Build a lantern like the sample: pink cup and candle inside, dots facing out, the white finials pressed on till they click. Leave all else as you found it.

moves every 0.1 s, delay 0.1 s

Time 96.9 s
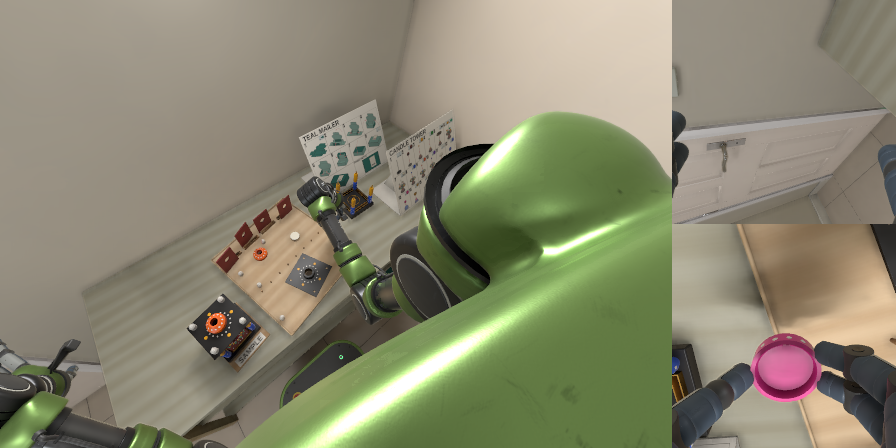C556 R496697386500600499423499436040t500471645i512528647m488529646e525653301 L339649266421547539543588479126t500575645i512426647m488426647e441655217 E460557

R528467548
R529469549
R529471550
R530476551
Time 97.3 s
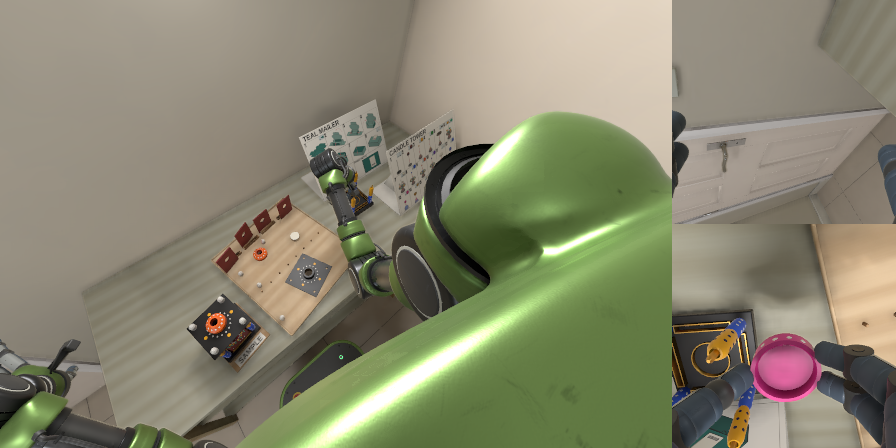C556 R506686403500600499423499436040t500471645i512529647m488529646e523649314 L339649266421547539543588479126t500575645i512426647m488426647e441655217 E460557

R530483551
R527497546
R523510539
R516524526
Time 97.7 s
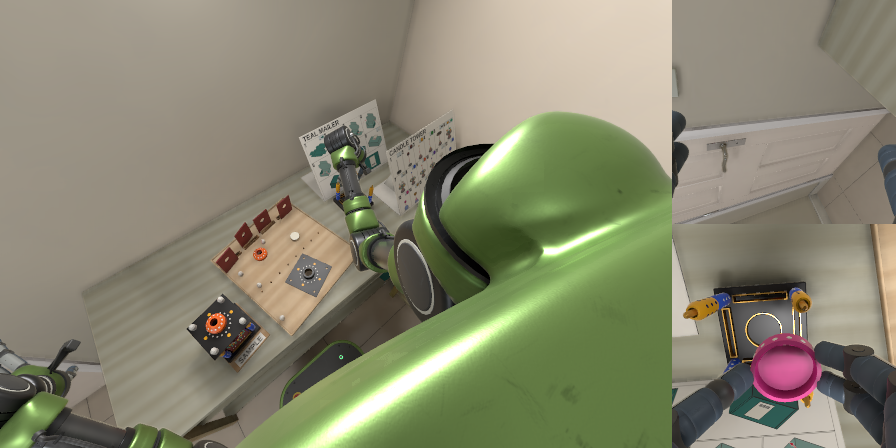C556 R517680423500600499423499436040t500471645i512528647m488529646e523643329 L339649266421547539543588479126t500575645i512426647m488426647e441655217 E460557

R509533515
R503539505
R501541501
R501544499
